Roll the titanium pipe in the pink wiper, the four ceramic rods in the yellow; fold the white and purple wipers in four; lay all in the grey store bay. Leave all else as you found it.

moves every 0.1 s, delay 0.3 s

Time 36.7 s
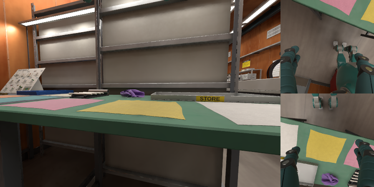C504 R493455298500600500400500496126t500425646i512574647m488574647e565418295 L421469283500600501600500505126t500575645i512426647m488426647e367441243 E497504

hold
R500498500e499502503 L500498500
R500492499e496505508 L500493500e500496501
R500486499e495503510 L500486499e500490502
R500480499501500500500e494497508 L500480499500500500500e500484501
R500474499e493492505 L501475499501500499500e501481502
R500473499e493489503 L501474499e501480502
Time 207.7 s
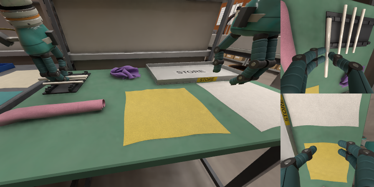C532 R559524314498600509515509402050t500466645i512533647m488534647e619444268 L436532328496595530487469594005t500511645i512489646m488489646e390458257 E491531

L536501488
L536500488500501501500
L536500487
L536501487
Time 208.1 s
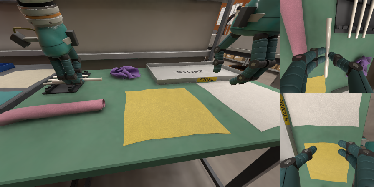C532 R559524314498600509515509402050t500466645i512533647m488534647e619444268 L452532323496595530487469594005t500511645i512489646m488489646e396456262 E491531

L536502488
L536501489
L536501490e527499513
L536502490e529499512
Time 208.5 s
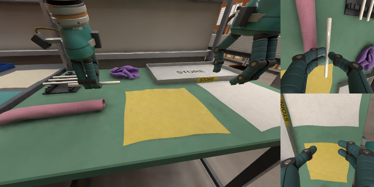C532 R559524314498600509515509402050t500466645i512533647m488534647e619444268 L467532317495595530488469594005t500511645i512489646m488489646e405457268 E491531

L536503490
L537502492
L538503493
L538503494
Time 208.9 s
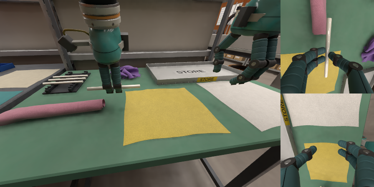C532 R559523314498600509515509402050t500466645i512533647m488534647e619444268 L485533313495595531488469594005t500511645i512489646m488489646e420457275 E491531

L537506496
L536509497
L535513498
L532515500
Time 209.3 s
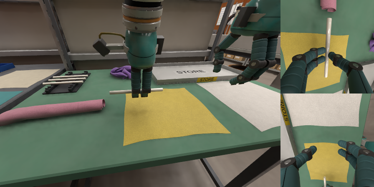C532 R559524314498600509515509402050t500466645i512533647m488534647e619444268 L502535310495595530488469594005t500511645i512489646m488489646e435460279 E491531

L525514500
L517510500
L508505500
hold
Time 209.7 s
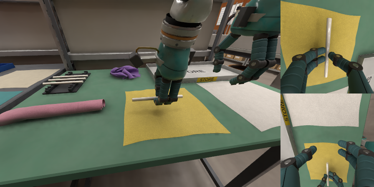C532 R559524314498600509515509402050t500466645i512533647m488534647e619444268 L514540310495595530488469594005t500511645i512489646m488489646e446464279 E491531

L500500500
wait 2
L500501500
L501503500
L501504500
L502505500
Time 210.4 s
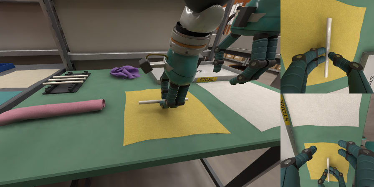C532 R559524314498600509515509402050t500466645i512533647m488534647e619444268 L518542310496595530488469594005t500511645i512489646m488489646e451467279 E491531

L502505500
L501505500
L501503501
L501502500
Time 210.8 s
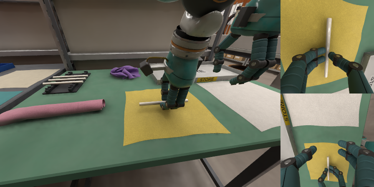C532 R559524314498600509515509402050t500466645i512533647m488534647e619444268 L518544310496595530488469594005t500511645i512489646m488489646e451468279 E491531

L500501500
hold
hold
hold
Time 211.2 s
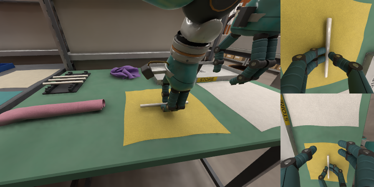C532 R559524314498600509515509402050t500466645i512533647m488534647e619444268 L519545311496595530488469594005t500511645i512489646m488489646e452469279 E491531

L500500500
L500501500
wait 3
Lt500496498i500504499m500504499
Lt500500501i500501500m500501500
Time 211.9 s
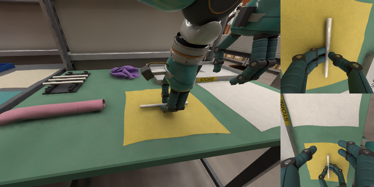C532 R559524314498600509515509402050t500466645i512533647m488534647e619444268 L518546311496595530488469594005t500511645i512489646m488489646e452469279 E491531

Lt500502500i500499500m500499500
Lt500503500i500497500m500497500
Lt500503499i500496499m500496499
Lt500508500i500492500m500492500
Lt500507500
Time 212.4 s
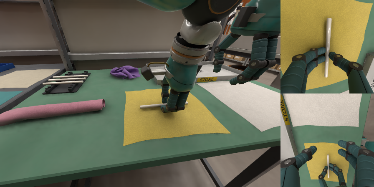C532 R559524314498600509515509402050t500466645i512533647m488534647e619444268 L518546311496595530488469594007t500512646i512488647m488488647e452469279 E491531

hold
hold
Lt500501500i500498500
Lm500498500
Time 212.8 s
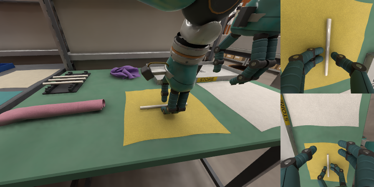C532 R559524314498600509515509402050t500466645i512533647m488534647e619444268 L518546311496595530488469594019t500519645i512482646m488482646e452469279 E491531

Li500498500
hold
Li500498501m500498501
Li500498501m500498501
L500496499i500499501m500499501
L499487498
L492480500i500501500
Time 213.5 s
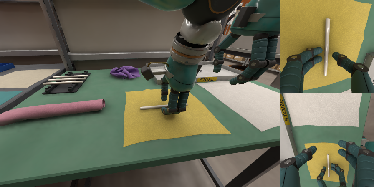C532 R559524314498600509515509402050t500466645i512533647m488534647e619444268 L518546311496595530488469594023t500521645i512480646m488481646e452469279 E491531

L481478502m500501500
L471481504
L465485507e468485498
L463491508
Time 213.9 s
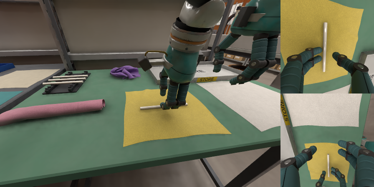C532 R559524314498600509515509402050t500466645i512533647m488534647e619444268 L515538310496595531488469594024t500521645i512480647m488480647e447464279 E491531

L462494509
L462497509
L462497511
L463497511
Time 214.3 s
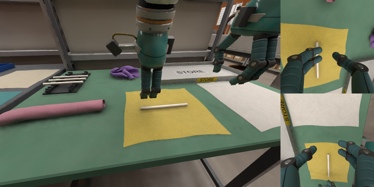C532 R559524314498600509515509402050t500466645i512533647m488534647e619444268 L501534313496595531488469594024t500521645i512480647m488480647e436460279 E491531

L463498512
L463498513
L463498513
L463498513
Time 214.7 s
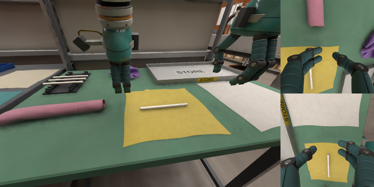C532 R559524314498600509515509402050t500466645i512533647m488534647e619444268 L484533317496595530488469594024t500521645i512480647m488480647e422459276 E491531

L464498513e477496489
L464498514e479496489
L464498514500499500500e480498489
L464498514e482499488
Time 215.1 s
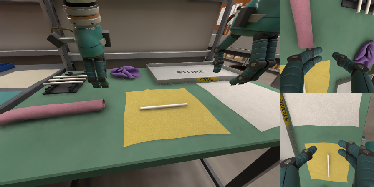C532 R559524314498600509515509402050t500466645i512533647m488534647e619444268 L468532323495595530488469594024t500521645i512480647m488480647e410459271 E491531

L463500514e483501489
L463499515e484501489
L464501514500500500500e486502490
L465499515
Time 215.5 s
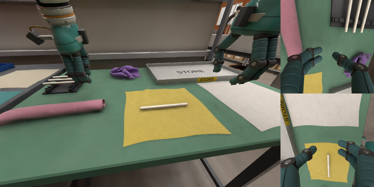C532 R559523314498600509515509402050t500466645i512533647m488534647e619444268 L452531329495595530487469594024t500521645i512480647m488480647e401457266 E491531

L464502514
L464507513
L467513513
L472516511
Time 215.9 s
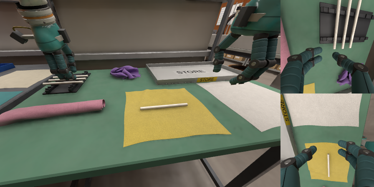C532 R559524314498600509515509402050t500466645i512533647m488534647e619444268 L436531335495595530487469594024t500521645i512480647m488480647e395458262 E491531

L480513508
L488507505
hold
hold
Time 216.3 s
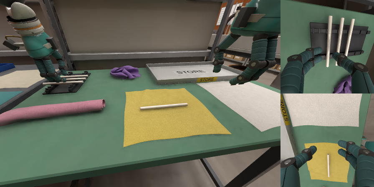C532 R559524314498600509515509402050t500466645i512533647m488534647e619444268 L423536340495595530487470594023t500521645i512480647m488480647e392462260 E491531

hold
hold
L500505501
L499511503
L499513503
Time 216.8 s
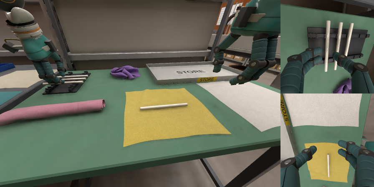C532 R559524314498600509515509402050t500466645i512533647m488534647e619444268 L421538341495595530487469594023t500521645i512480647m488480647e392463260 E491531

L500511503
L500507502
hold
hold
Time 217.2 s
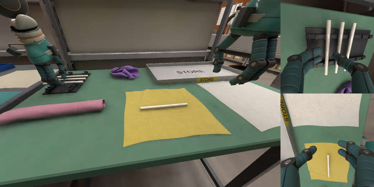C532 R559524314498600509515509402050t500466645i512533647m488534647e619444268 L421541342495595530487469594023t500521645i512480647m488480647e393465260 E491531

hold
Lt500495500i500506500m500506500
hold
Lt500495500i500506500m500506500
Lt500495500i500506500m500506500
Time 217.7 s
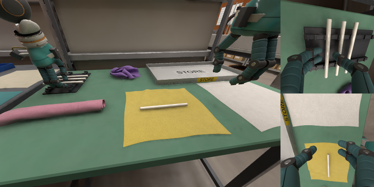C532 R559524314498600509515509402050t500466645i512533647m488534647e619444268 L420543342495595530487469594023t500521645i512480647m488480647e393467261 E491531

Lt500495500i500506500m500506500
Lt500495500i500506500m500506500
Lt500497500i500501499m500503499
Lt500497498i500504498m500504498
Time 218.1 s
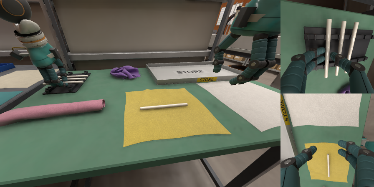C532 R559524314498600509515509402050t500466645i512533647m488534647e619444268 L421543342495595530487469594010t500514645i512488647m488488647e393467261 E491531

Lt500493497i500506497m500506497
Lt500490495i500508496m500508496
Lt500491496i500508497
Lt500491496i500508497m500508497
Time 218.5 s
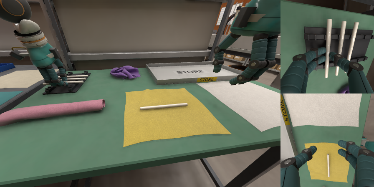C532 R559524314498600509515509402050t500466645i512533647m488534647e619444268 L420543342495595530487469594006t500513646i512489647m488490647e393467261 E491531

hold
hold
L500491499
L502482497
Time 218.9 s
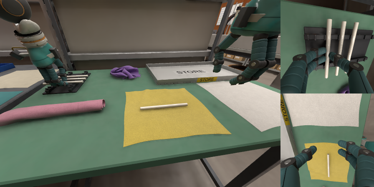C532 R559524314498600509515509402050t500466645i512533647m488534647e619444268 L420543342495595530487469594005t500512645i512490647m488490647e393467261 E491531

L510477494
L520479490
L528483489
L533489489e507489505
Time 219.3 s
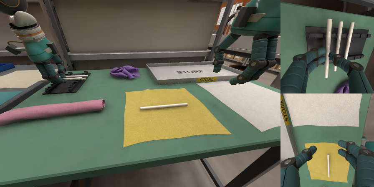C532 R559524314498600509515509402050t500466645i512533647m488534647e619444268 L421538341495595530487469594005t500512645i512490646m488490647e392464260 E491531

L535495487e509492507
L534499486e509495507
L533500485
L533500483
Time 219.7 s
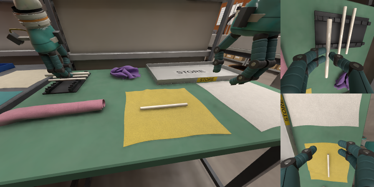C532 R559524314498600509515509402050t500466645i512533647m488534647e619444268 L434532337495595531487469594005t500512645i512490646m488490647e394459261 E491531

L533501482
L532500483
L532500482
L532501482
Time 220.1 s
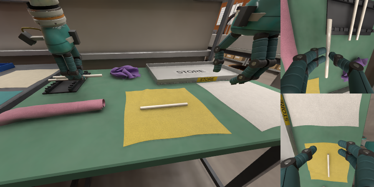C532 R559523314498600509515509402050t500466645i512533647m488534647e619444268 L449531329495595531487469594005t500512645i512490646m488490647e398458264 E491531

L533502482
L533501482
L533501482
L533501483
